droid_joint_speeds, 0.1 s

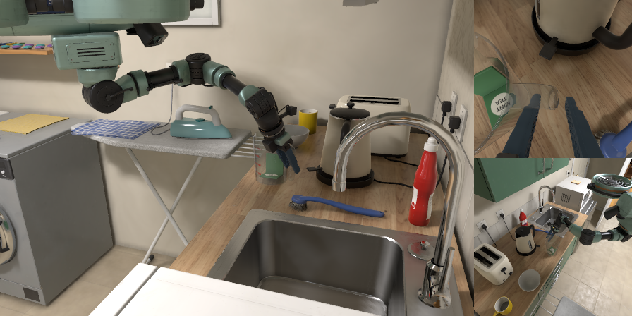R joints -9 100 101 95 111 83 -96, 537 -250 989, 49 10 -86, 13 -99 -4, 34. Torso joints 591. Camera -60 -1167 1447, 39 85 -37, 91 -42 -2

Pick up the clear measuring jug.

[-0.07, 0.31, -0.35, 0.28, -0.36, 0.29, 0.03, 0.57, 0.000]
